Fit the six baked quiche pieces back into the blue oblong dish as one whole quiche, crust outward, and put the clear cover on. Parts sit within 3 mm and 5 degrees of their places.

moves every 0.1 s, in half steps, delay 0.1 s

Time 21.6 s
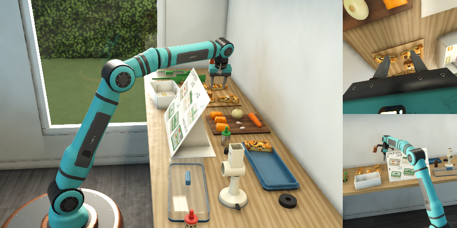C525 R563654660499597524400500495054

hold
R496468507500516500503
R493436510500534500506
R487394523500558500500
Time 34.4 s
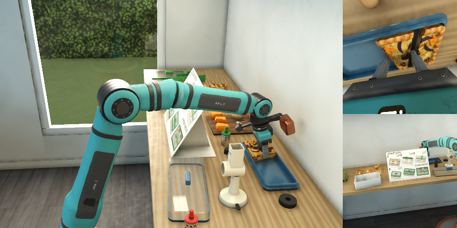C525 R598683543523597511488491599056

R495486511526494500500
R496492521
R495496523507498500500
R496496524
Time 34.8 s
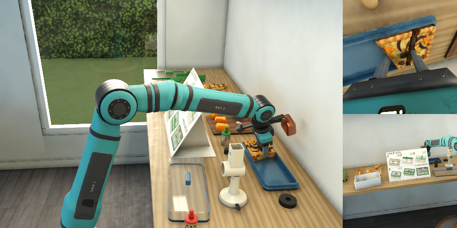C525 R597682545522594525484478596056

R497496519
hold
R497496508
hold
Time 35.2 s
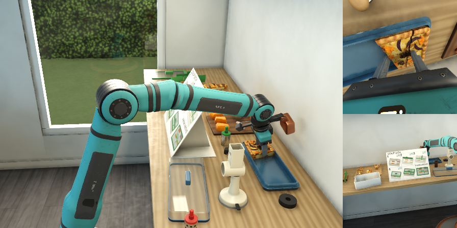C525 R597682547521594526484477596056

hold
hold
R496474495
R493450496500494500500
R478422522497466501500
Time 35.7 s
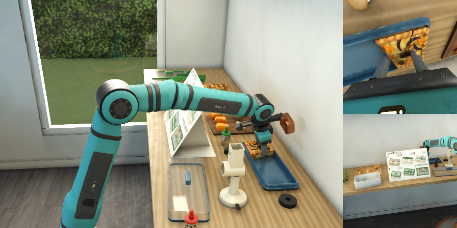C525 R597681548521594526484477596056

R460406557494432501500
R440398595491400499500
R427396617491380499500
R418396628491370496500
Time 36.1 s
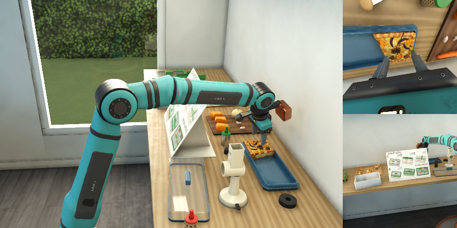C525 R593669554514595528460479589056

R413404636493364496500
R408422643493364496500
R410444644494366494500
R421478627496382495500
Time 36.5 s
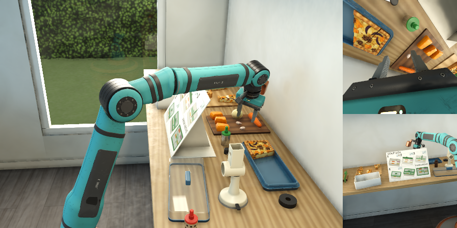C525 R581655573497596527412485545056

R435508603498402496500
R457518565499434497500
R475514534
hold
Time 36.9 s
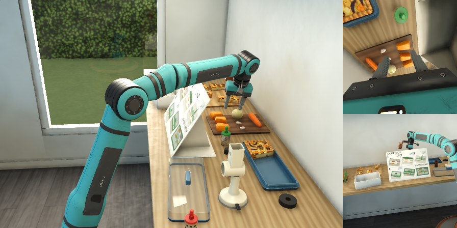C525 R570654590487597520401488491056

R493500503
hold
hold
hold
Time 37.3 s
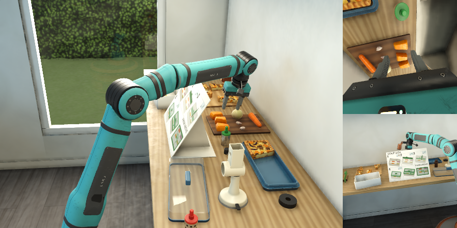C525 R569655592486597519402489484056

hold
B499502500
B495506500
B490513500
B484521500
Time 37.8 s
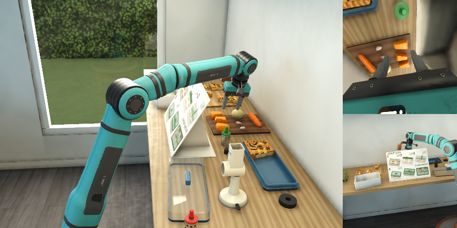C525 R569655593485597519402488485056

B479529500
B475535500
B470541500
B466546500
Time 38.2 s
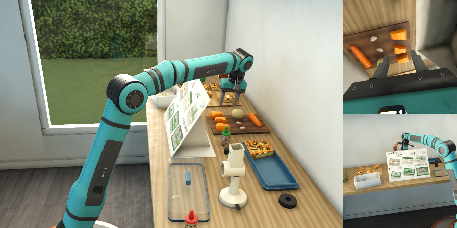C525 R567655606486597519402488485056

B462552500
B460555500
B458558500
B456560500
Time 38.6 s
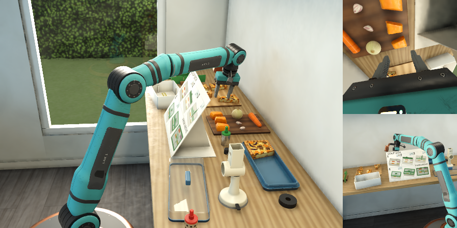C525 R564655631486597519402488485056

B455562500
B455562501
B456561501
B457559500
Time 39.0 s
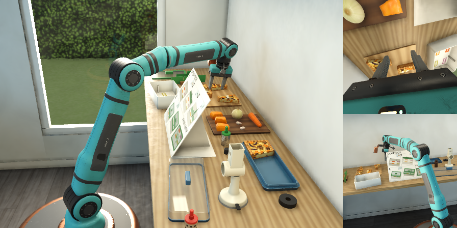C525 R560655661486597519402488484056

B459556500
B461553500
B464549500
B468544500
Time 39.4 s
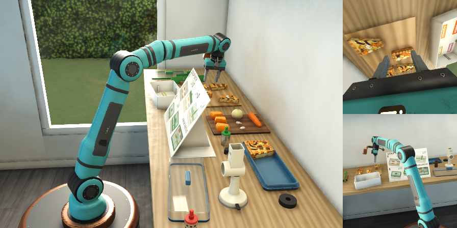C525 R556655689486597519402488484056

B472538501
B477531501
B482525500
B487517500
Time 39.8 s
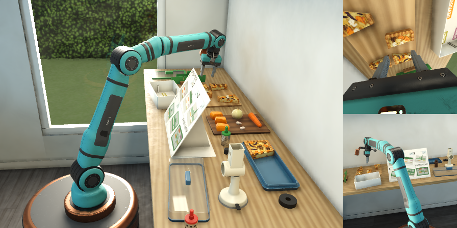C525 R553655709485597519402488484056

B493510500
hold
hold
hold
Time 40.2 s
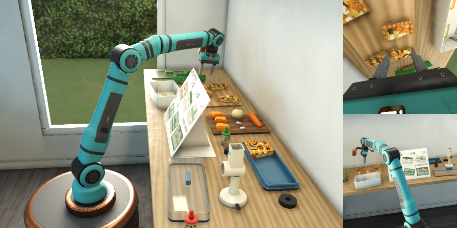C525 R553655715486597519402488484056

hold
R512506515499474497503
R529514529501444496506
R549530549500408493500
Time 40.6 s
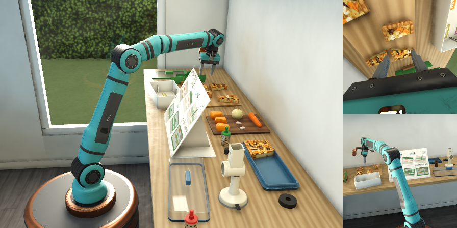C525 R553655715485597519402489483059

R564542563501384491500
R569550570504368491500
R574552573504362491500
R577552572506360492500
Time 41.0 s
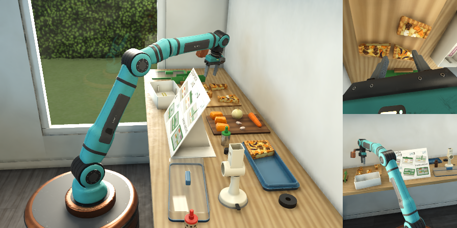C525 R561660723482598511424493435062

R577548572507362493500
R567540566508376496500
R557532555507396497500
R536540536506432499500
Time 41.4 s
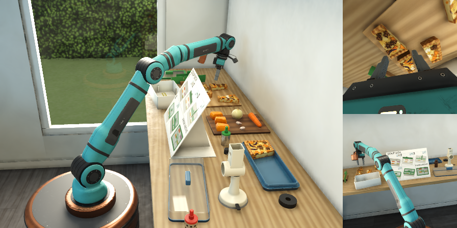C525 R573668734482598500485498401062

R518552519504462498500
R504546508
hold
hold
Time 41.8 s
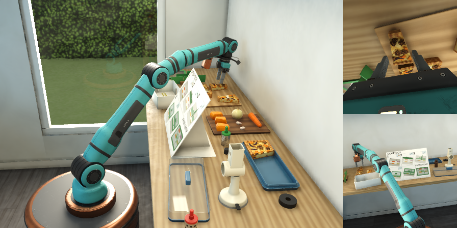C525 R578675739483598498515500401062

hold
hold
R498498499
hold
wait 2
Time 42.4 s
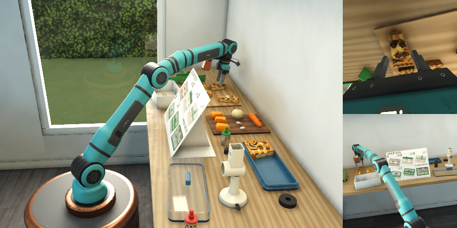C525 R578677739483599498516500401062

R498498499
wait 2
R496510499
R496520499498502499500
R496522499
R497514498
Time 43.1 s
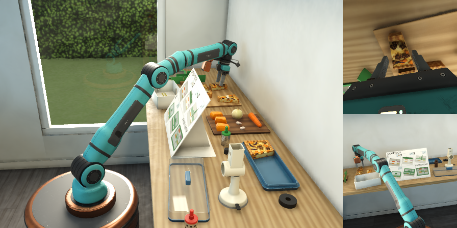C525 R578679739483599497515500401062

R497504498500500500500
hold
hold
hold
R498504499500500500497
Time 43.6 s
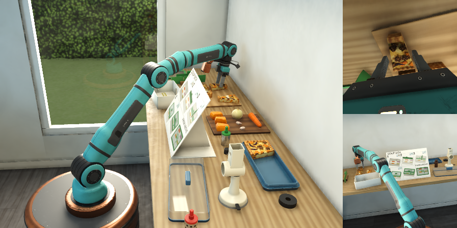C525 R578681739483599497515500401062

R497510501
R496512499
hold
hold
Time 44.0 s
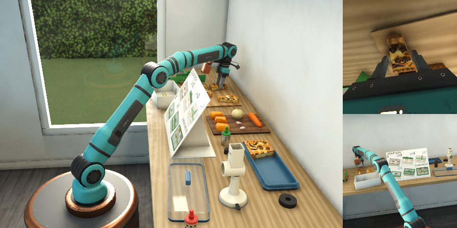C525 R578682739483598497515500401059

R498496499500500500497
R498496499
R498496499500500500497
hold
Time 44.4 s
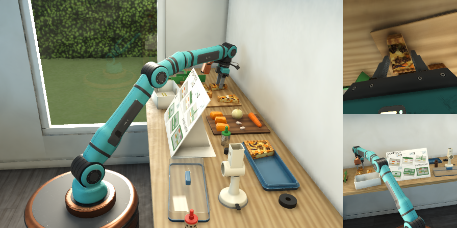C525 R578683739483598497515500401053

R498496499500500500497
hold
R498496499500500500497
hold
hold
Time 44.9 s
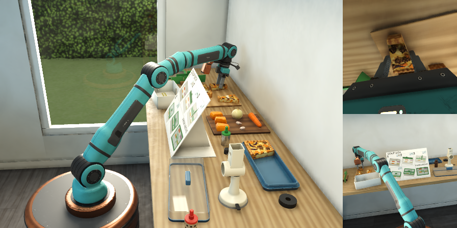C525 R578683739483598497515500401050

R496496499500500500497
hold
hold
R496496499500500500497
hold
R496496499
hold
R496496499500500500497
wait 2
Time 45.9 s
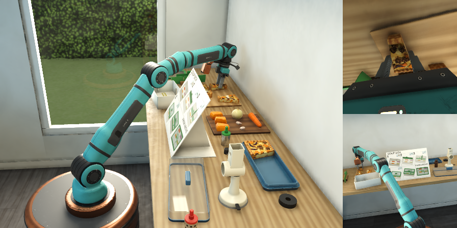C525 R578683739482598497515500401046

R497466501
R495438497501504498500
R482410476501522498500
R466398449500546500497
